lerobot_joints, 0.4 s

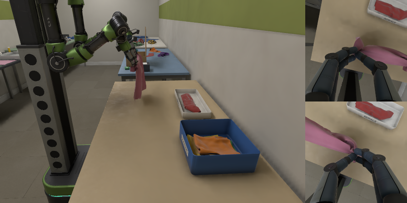R joints -5 -6 130 47 -110 80, 441 -98 275, 41 16 -90, 46 -89 6, 0, tips 0 -7 145, 12 4 147, -12 4 146. L joints -12 -8 138 31 -94 118, 440 107 301, 34 4 -94, 20 -98 2, 0, tips 0 5 145, 12 -5 146, -12 -7 146. Torso joints 732. Base. Camera 497 -1219 524, 4 91 -40, 100 -5 0
{"right_j1.pos": -4.9, "right_j2.pos": -6.0, "right_j3.pos": 130.4, "right_j4.pos": 46.9, "right_j5.pos": -110.3, "right_j6.pos": 79.9, "right_grip.pos": 0, "right_thumb_x.pos": 0.0, "right_thumb_y.pos": -7.0, "right_thumb_z.pos": 144.7, "right_index_x.pos": 11.5, "right_index_y.pos": 3.7, "right_index_z.pos": 146.6, "right_middle_x.pos": -11.5, "right_middle_y.pos": 4.0, "right_middle_z.pos": 146.1, "left_j1.pos": -11.5, "left_j2.pos": -7.6, "left_j3.pos": 137.7, "left_j4.pos": 30.6, "left_j5.pos": -94.1, "left_j6.pos": 118.0, "left_grip.pos": 0, "left_thumb_x.pos": 0.0, "left_thumb_y.pos": 5.1, "left_thumb_z.pos": 144.9, "left_index_x.pos": 11.5, "left_index_y.pos": -5.0, "left_index_z.pos": 145.5, "left_middle_x.pos": -11.5, "left_middle_y.pos": -7.2, "left_middle_z.pos": 146.2, "t1.pos": 732.4, "forward.pos": 0.0, "left.pos": 0.0, "turn_left.pos": 0.0}

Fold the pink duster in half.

{"right_j1.pos": -4.8, "right_j2.pos": -5.8, "right_j3.pos": 129.8, "right_j4.pos": 47.2, "right_j5.pos": -111.3, "right_j6.pos": 78.0, "right_grip.pos": 0, "right_thumb_x.pos": 0.0, "right_thumb_y.pos": 20.6, "right_thumb_z.pos": 127.7, "right_index_x.pos": 11.5, "right_index_y.pos": -18.8, "right_index_z.pos": 133.3, "right_middle_x.pos": -11.5, "right_middle_y.pos": -17.3, "right_middle_z.pos": 134.0, "left_j1.pos": -11.7, "left_j2.pos": -7.9, "left_j3.pos": 137.6, "left_j4.pos": 30.2, "left_j5.pos": -93.6, "left_j6.pos": 118.4, "left_grip.pos": 0, "left_thumb_x.pos": 0.0, "left_thumb_y.pos": -21.9, "left_thumb_z.pos": 127.3, "left_index_x.pos": 11.5, "left_index_y.pos": 14.1, "left_index_z.pos": 134.8, "left_middle_x.pos": -11.5, "left_middle_y.pos": 14.1, "left_middle_z.pos": 135.0, "t1.pos": 732.4, "forward.pos": -0.1, "left.pos": 0.1, "turn_left.pos": 0.0}
